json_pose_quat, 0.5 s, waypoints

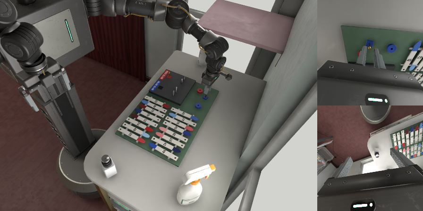R 339 -160 405, 0 0 -100, 0 100 0, 110. L 602 502 75, 0 0 -100, 2 -100 0, 20. Base. Camera 908 -328 952, -39 51 -77, 78 63 2
{"right": {"position": [0.339, -0.160, 0.405], "rotation": [0.000, 0.000, 1.000, 0.000], "gripper": 0.110}, "left": {"position": [0.602, 0.502, 0.075], "rotation": [0.002, 1.000, 0.008, -0.001], "gripper": 0.020}, "base": [0.000, 0.000, 0.000]}

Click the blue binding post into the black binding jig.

{"right": {"position": [0.340, -0.160, 0.404]}, "left": {"position": [0.602, 0.504, 0.039], "rotation": [0.001, 1.000, 0.004, 0.000]}}
